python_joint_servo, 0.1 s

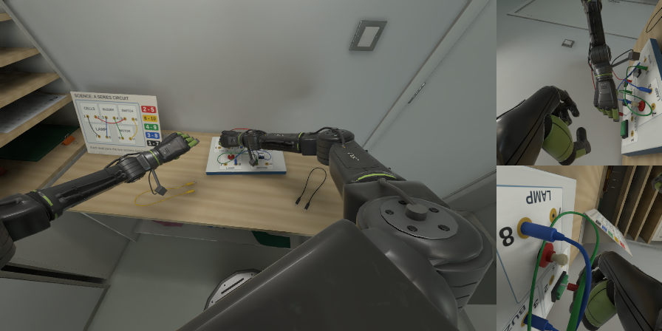R joints 62 41 -88 65 -1 -2 10, 696 -262 81, 81 -26 -52, 31 95 1, 1, tips 18 35 106, 20 56 108, 6 45 63, -11 43 56, -22 42 51. L joints 82 18 -114 65 45 31 4, 614 -80 190, 60 -58 -55, 25 79 -57, 10, tips 18 -29 106, 18 -65 107, 7 -43 74, -10 -40 67, -21 -39 60. Torso joints 437. Base. Head -29 50. Camera 92 -39 641, 56 -31 -77, -49 -87 0
right.servo_j([1.085, 0.722, -1.540, 1.141, -0.022, -0.043, 0.174])
right.gripper.move(0.001)
right.move_thumb(0.018, 0.035, 0.106)
right.move_index(0.020, 0.056, 0.108)
right.move_middle(0.006, 0.045, 0.063)
right.move_ring(-0.011, 0.043, 0.056)
right.move_little(-0.022, 0.042, 0.051)
left.servo_j([1.426, 0.316, -1.987, 1.141, 0.779, 0.533, 0.077])
left.gripper.move(0.010)
left.move_thumb(0.018, -0.029, 0.106)
left.move_index(0.018, -0.065, 0.107)
left.move_middle(0.007, -0.043, 0.074)
left.move_ring(-0.010, -0.040, 0.067)
left.move_little(-0.021, -0.039, 0.060)
torso.move(0.437)
base.move(0.000, 0.000, 0.000)
head.move(-0.512, 0.874)

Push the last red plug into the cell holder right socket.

right.servo_j([1.081, 0.713, -1.542, 1.127, -0.024, -0.032, 0.173])
right.gripper.move(0.000)
right.move_thumb(0.019, 0.038, 0.105)
right.move_index(0.019, 0.051, 0.105)
right.move_middle(0.007, 0.045, 0.064)
right.move_little(-0.021, 0.041, 0.052)
left.servo_j([1.426, 0.315, -1.987, 1.140, 0.779, 0.534, 0.077])
left.move_index(0.018, -0.065, 0.108)
head.move(-0.511, 0.873)
